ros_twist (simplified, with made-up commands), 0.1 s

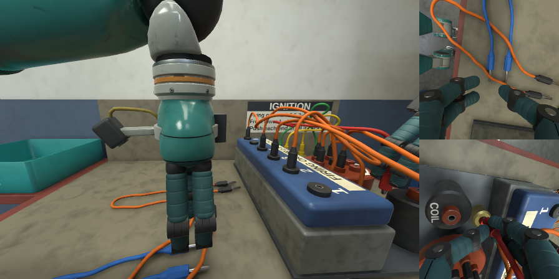R 384 -318 963, 14 41 -90, -20 90 38, 0, tips 0 -7 143, 12 7 146, -12 9 148. L 351 6 930, 1 0 -100, 99 11 1, 24, tips 0 21 145, 12 -20 147, -12 -20 146. Base. Head -4 13. Camera 201 -7 1070, 97 -7 -23, -7 -100 0

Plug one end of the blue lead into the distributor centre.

right_twist: {linear: {x: 0.025, y: 0.028, z: -0.051}, angular: {x: 0.00, y: 0.00, z: 0.00}}
right_gripper: {position: 0.000}
right_thumb: {thumb_x: 0.000, thumb_y: 0.000, thumb_z: 0.000}
right_index: {index_x: 0.000, index_y: 0.000, index_z: 0.000}
right_middle: {middle_x: 0.000, middle_y: 0.000, middle_z: 0.000}
left_twist: {linear: {x: 0.000, y: 0.000, z: 0.000}, angular: {x: 0.00, y: 0.00, z: 0.00}}
left_gripper: {position: 0.024}
left_thumb: {thumb_x: 0.000, thumb_y: 0.000, thumb_z: 0.000}
left_index: {index_x: 0.000, index_y: 0.000, index_z: 0.000}
left_middle: {middle_x: 0.000, middle_y: 0.000, middle_z: 0.000}
cmd_vel: {linear: {x: 0.000, y: 0.000}, angular: {z: 0.00}}
head: {pan: 0.00, tilt: 0.00}
